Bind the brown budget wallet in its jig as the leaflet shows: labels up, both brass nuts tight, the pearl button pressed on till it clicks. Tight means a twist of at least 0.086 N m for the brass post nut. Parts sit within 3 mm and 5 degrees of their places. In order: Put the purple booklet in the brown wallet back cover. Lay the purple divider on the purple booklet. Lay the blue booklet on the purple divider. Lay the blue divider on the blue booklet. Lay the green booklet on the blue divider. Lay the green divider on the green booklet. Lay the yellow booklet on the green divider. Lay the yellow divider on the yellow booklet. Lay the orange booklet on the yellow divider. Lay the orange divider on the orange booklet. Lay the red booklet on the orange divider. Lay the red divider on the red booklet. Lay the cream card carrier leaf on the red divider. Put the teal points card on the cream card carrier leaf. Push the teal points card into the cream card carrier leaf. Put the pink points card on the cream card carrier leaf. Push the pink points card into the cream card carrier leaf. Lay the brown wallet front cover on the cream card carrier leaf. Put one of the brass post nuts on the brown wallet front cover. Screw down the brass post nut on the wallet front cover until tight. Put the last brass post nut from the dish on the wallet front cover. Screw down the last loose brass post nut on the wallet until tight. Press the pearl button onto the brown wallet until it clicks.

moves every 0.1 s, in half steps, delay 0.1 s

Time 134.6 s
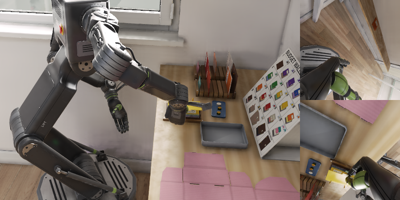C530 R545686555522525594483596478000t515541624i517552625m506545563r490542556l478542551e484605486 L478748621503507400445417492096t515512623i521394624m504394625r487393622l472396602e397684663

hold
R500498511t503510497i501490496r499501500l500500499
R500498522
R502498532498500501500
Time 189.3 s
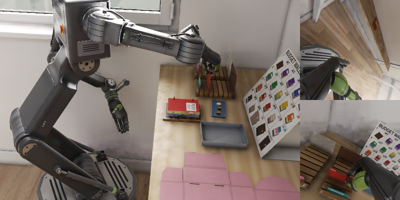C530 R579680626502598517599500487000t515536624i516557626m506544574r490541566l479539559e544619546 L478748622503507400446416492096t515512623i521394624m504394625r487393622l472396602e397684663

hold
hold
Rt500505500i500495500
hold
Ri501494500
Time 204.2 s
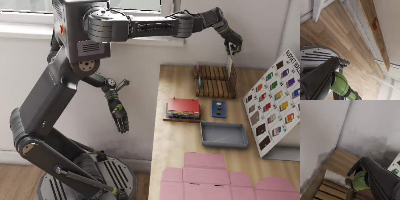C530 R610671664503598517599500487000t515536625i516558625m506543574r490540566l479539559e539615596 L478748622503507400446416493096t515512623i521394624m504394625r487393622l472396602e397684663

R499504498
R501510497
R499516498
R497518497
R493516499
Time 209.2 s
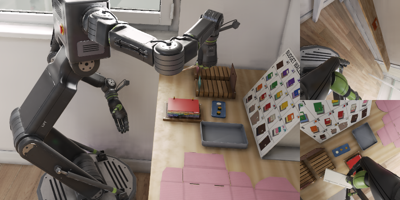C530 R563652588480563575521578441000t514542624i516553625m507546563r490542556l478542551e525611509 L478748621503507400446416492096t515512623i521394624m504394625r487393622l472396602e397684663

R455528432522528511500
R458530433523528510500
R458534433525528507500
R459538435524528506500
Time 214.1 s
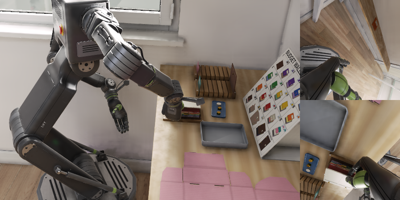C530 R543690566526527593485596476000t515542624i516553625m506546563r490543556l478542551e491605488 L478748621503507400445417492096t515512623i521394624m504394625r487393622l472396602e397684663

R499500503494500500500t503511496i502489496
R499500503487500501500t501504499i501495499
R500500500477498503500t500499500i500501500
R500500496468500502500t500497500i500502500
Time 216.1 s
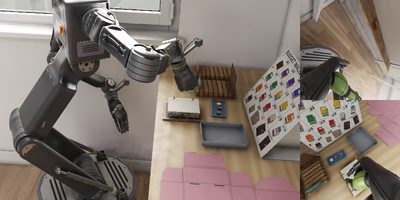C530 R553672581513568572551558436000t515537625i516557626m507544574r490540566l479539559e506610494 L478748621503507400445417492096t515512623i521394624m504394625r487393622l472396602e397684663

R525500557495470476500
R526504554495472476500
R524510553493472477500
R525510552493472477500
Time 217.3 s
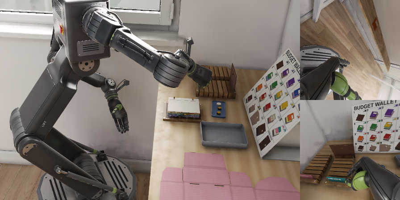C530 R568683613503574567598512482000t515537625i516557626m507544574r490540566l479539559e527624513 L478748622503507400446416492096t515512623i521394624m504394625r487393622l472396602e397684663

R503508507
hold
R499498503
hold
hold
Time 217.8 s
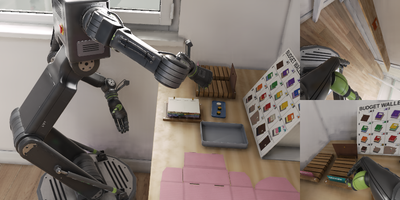C530 R569685614503575566599509486000t515537625i516557626m507544574r490540566l479539559e528626515 L478748621503507400446416492096t515512623i521394624m504394625r487393622l472396602e397684663

hold
hold
hold
R498496501
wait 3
R497506508t500494500i499506500e497518503
R495516515e491540506
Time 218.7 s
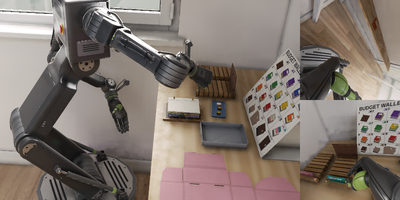C530 R569685614503575566599509486000t515536625i516557626m507544574r490540566l479539559e527626515 L478748621503507400446416492096t515512623i521394624m504394625r487393622l472396602e397684663

R495524519e481566507
R498524516502500499500e471578507
R496522512e466574507
R499516507e469560508
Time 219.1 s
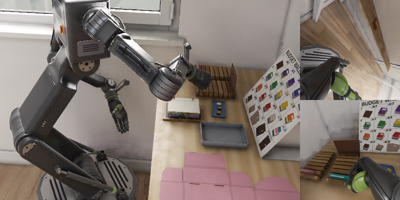C530 R568690618503574567599509486008t514531625i515563626m507544575r490540566l479539559e524638516 L478748622503507400446416492096t515512623i521394624m504394625r487393622l472396602e397684663

R500508504e481534506
hold
hold
hold
Rt501506500i501493500
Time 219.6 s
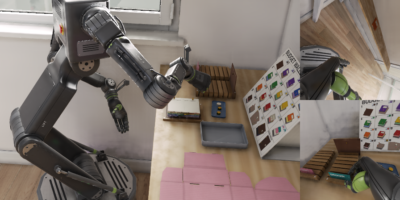C530 R568692618503574567599508486008t515531625i515563626m507544575r490540566l479539559e519646517 L478748622503507400446416492096t515512623i521394624m504394625r487393622l472396602e397684663

hold
Rt500506500i501492500
Rt500506500i501492499
Rt500505500
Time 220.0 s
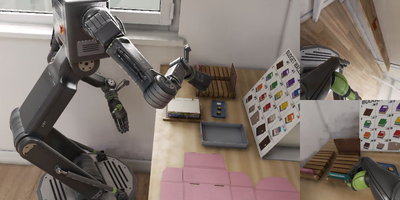C530 R568692618503574567599508486000t515538625i516554626m507544574r490540566l479539559e519646517 L478748621503507400446416492096t515512623i521394624m504394625r487393622l472396602e397684663

Rt500506500
Rt500504498i501495498m500499499
R498492501t501508497i502490497m500500497r500500497l500500498
R496484501t501508496i502489496l501500497
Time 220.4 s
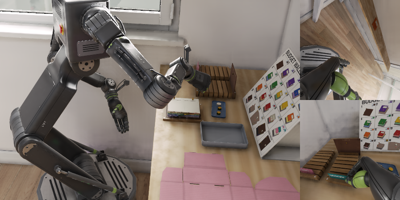C530 R568691618503574567599509486000t515540625i517552626m507544573r490540565l479539559e520646517 L478748621503507400446416492096t515512623i521394624m504394625r487393622l472396602e397684663

R496468501t501509497m500500497r500500497
R496452501499500503500m500500497r500500497l501501498
R497442497497502510500i501492497m500500497r500500497l500500498
R499438492498502516500m500500497r500500497l500500498
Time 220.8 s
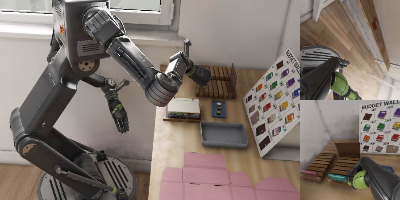C530 R568684618502574567598510486000t515539624i517550625m507544570r490540562l479540556e521644517 L478748621503507400446416492096t515512623i521394624m504394625r487393622l472396602e397684663

R500442483499502524500m500500497r500500497l500500498
R500448472498504533500
R498456462498504538500m500500497r500501497l500501498
R497464454498504538500
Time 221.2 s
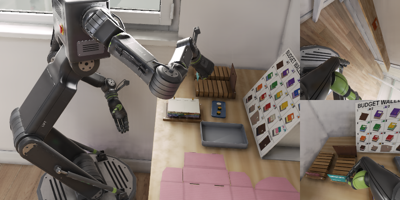C530 R567671612487574566593533482000t515540624i517551625m507544566r490540558l479540553e523633513 L478748622503507400446416492096t515512623i521394624m504394625r487393622l472396602e397684663

R496474448498504538500m500500497l500501498
R495480446496502538500
R495486444496502538500m500501498r499501499l500501499
R495492444498504538500
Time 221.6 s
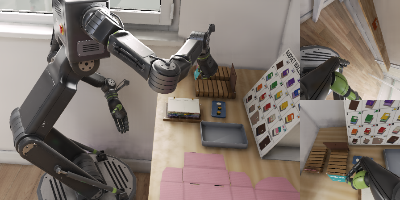C530 R566667600468569565580557479000t515540624i517551625m507544563r490541557l478541551e521626508 L478748621503507400446416492096t515512623i521394624m504394625r487393622l472396602e397684663

R497496443498504538500
R494498442498504538500r500502499
R494502442498504538500
R494506442498504538500
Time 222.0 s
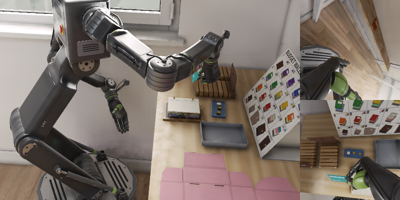C530 R564667587453559566560576475000t515540624i517551625m507545563r490543556l478542551e519623505 L478748621503507400446416492096t515512623i521394624m504394625r487393622l472396602e397684663

R495510444496504538500
R495514444496504538500
R495520446497502536500
R495524446497504536500
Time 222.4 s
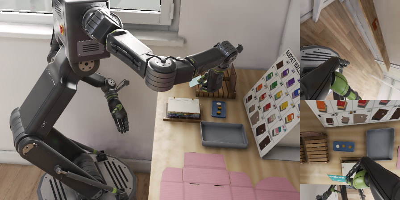C530 R563669576442546567538588472000t515540624i517551625m507545563r490543555l478542551e519623505 L478748621503507400446416492096t515512623i521394624m504394625r487393622l472396602e397684663

R494530448496504538500
R493536451495504536500
R495544457497502531500
R495550461498502527500
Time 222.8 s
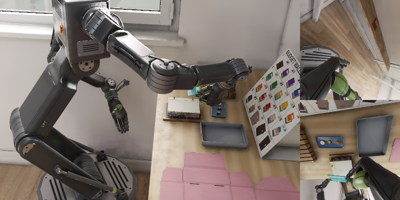C530 R561677563433529568510595470000t515540624i517551625m507545563r490543555l478542551e521627509 L478748621503507400446416492096t515512623i521394624m504394625r487393622l472396602e397684663

R495552472499502518500
R497548482497502510500
R497532493498500505500
R497516499
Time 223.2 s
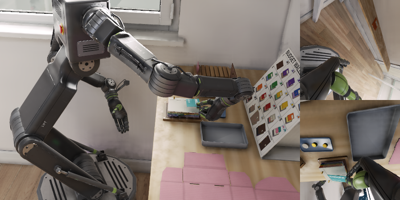C530 R561687558431522569500595469000t515540624i517551625m507545563r490543555l478542551e523632512 L478748621503507400446416492096t515512623i521394624m504394625r487393622l472396602e397684663

R499506503
hold
hold
Rt502510497
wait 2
R500502504497502493500
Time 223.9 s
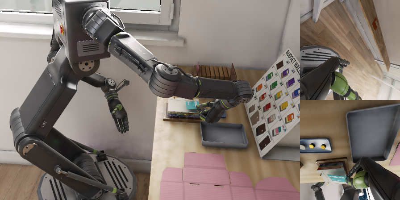C530 R561688558431523568500595469000t515540624i517551625m507545563r490543555l478542551e523632513 L478748622503507400446416492096t515512623i521394624m504394625r487393622l472396602e397684663

R497508510495502487500
R496510512493502481500
R498512512489502478500
R497512508486502482500
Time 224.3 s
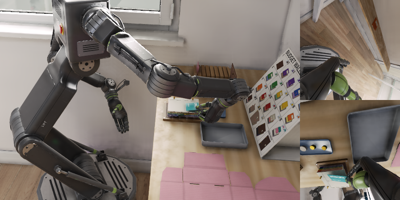C530 R561690560434533568509593464000t515540624i517551625m507545563r490543555l478542551e520630509 L478748621503507400446416492096t515512623i521394624m504394625r487393622l472396602e397684663

R497512503485502484500
R499510503486500486500
R499508503489500489500
hold
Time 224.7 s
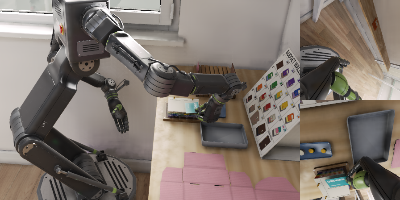C530 R560693560439545565519588456000t515540624i517551626m507545563r490543555l478542551e519629507 L478748621503507400446416492096t515512623i521394624m504394625r487393622l472396602e397684663

R499500503497500499500
hold
hold
Rt502505499i501495499
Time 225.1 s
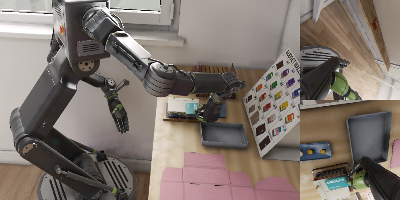C530 R561694561440548564520586454000t515540624i517552626m507545563r490543555l478542551e519629507 L478748621503507400446416492096t515512623i521394624m504394625r487393622l472396602e397684663

Rt500501500i500499500
Rt500498500i500502500
Rt500496500i499503500
Rt500495499i499507499m500499503r500499502l500499501
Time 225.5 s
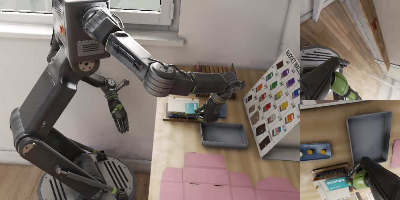C530 R561694561440548564520586454000t514537625i516553626m507545563r490543555l478542551e519629507 L478748621503507400446416492096t515512623i521394624m504394625r487393622l472396602e397684663

Rt501496499i499510499m500499507r500498506l500500503
Rt501498499i499507498m500499508r500499504l500499503
Rt501500500i500502500r500497504l501498506
R499496496499500498500m499500505r500499505
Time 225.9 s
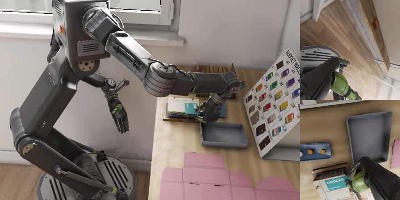C530 R560694561440548564520586454004t515533624i516560625m507544570r490541560l478541554e519629507 L478748621503507400446416492096t515512623i521394624m504394625r487393622l472396602e397684663

R499496492496500495500m499500502l500500503
R497494486490500491500t500501500m500500502r500501503l500500502
R495488483487500488500m500500501r500500502
R496480489483500485500
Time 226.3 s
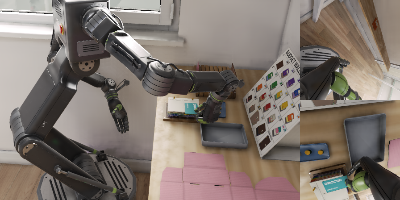C530 R560693558443556560525582448002t515534624i516559625m506544573r490540565l478540559e517626504 L478748621503507400446416492096t515512623i521394624m504394625r487393622l472396602e397684663

R494470502482500481500m500500501
R490470519482500481500
R486480534483500485500
R481492544487500490500
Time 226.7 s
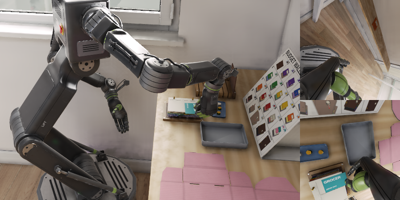C530 R559689560451570552535570438002t515535624i516559625m506543574r490540566l478539559e516623502 L478748621503507400445417492096t515512623i521394624m504394625r487393622l472396602e397684663

R479498549493500494500
R481504544497500497500
R484508536497500497500
R489510526
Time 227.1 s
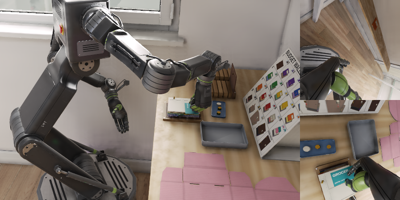C530 R555690569454574549538566435002t515535624i516559625m506543574r490540566l478539559e518625505 L478748622503507400446416492096t515512623i521394624m504394625r487393622l472396602e397684663

R495510515
R498508505
R499504503
Ri499504501
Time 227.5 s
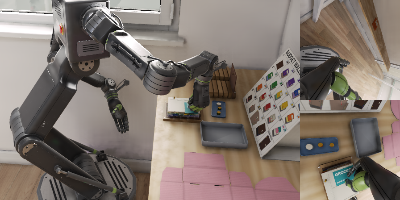C530 R555691571454574549538566435000t515535624i517555624m506543574r490540566l478539559e519627506 L478748621503507400445417492096t515512623i521394624m504394625r487393622l472396602e397684663

Ri499505502
Ri499506502
Ri499507502
Ri499508502
Ri498509502
Ri498509502
Ri498510502
Ri498510502
Ri498511502
hold
Ri498511502
R499502503i498511502
R499504507i498511502
R499504513i498512503
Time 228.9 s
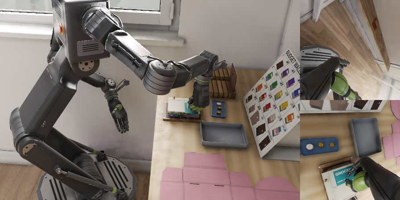C530 R555691571454574549538566435001t515535624i516557625m506544574r490540566l478539559e519627506 L478748621503507400445417492096t515512623i521394624m504394625r487393622l472396602e397684663

R499504518
R499504518
R499506518
R499506518
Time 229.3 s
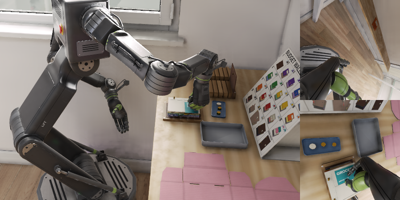C530 R555691574454574549538566435002t515535624i516559626m506544574r490540566l478539559e520628508 L478748621503507400445417492096t515512623i521394624m504394625r487393622l472396602e397684663

R498506516
R498502512
R499496507
R500490504
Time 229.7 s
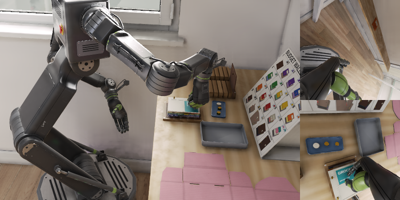C530 R555690576454574549538566435002t515535624i516560626m506544574r490540566l478539559e521629509 L478748621503507400445417492096t515512623i521394624m504394625r487393622l472396602e397684663

R499486503
R498488501
Ri500502499
Ri501493498
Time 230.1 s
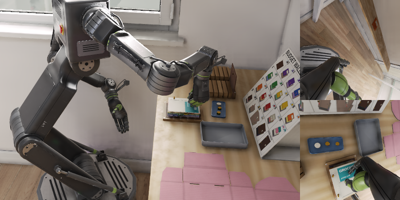C530 R555688577454574549538566435006t515535624i514568628m506544574r490540566l478539559e521628509 L478748621503507400446416492096t515512623i521394624m504394625r487393622l472396602e397684663

Ri501492498
Ri501493499
hold
hold
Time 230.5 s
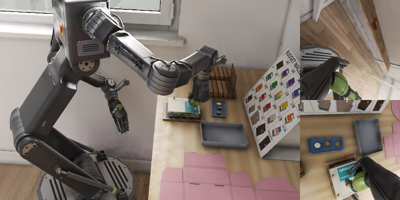C530 R555688576454574549538566435002t515535624i515561626m506544574r490540566l478539559e521628509 L478748622503507400446416492096t515512623i521394624m504394625r487393622l472396602e397684663

R499506498
R499512498
R500514500
R499512503
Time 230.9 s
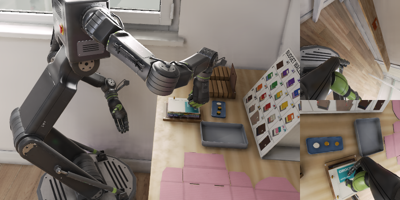C530 R555690576454574549538566435001t515535624i516558625m506544574r490540566l478539559e521629509 L478748621503507400446416492096t515512623i521394624m504394625r487393622l472396602e397684663

R499506503
hold
Ri499505501
hold
Ri499506502
R500500504i499507502
R499502507i499508502
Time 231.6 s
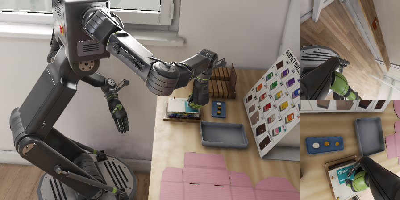C530 R555691576454574549538566435000t515535624i516555624m506544574r490540566l478539559e521629509 L478748621503507400445417492096t515512623i521394624m504394625r487393622l472396602e397684663

R498502512
R498502516i498509502
R499502518
R500502515i498509502
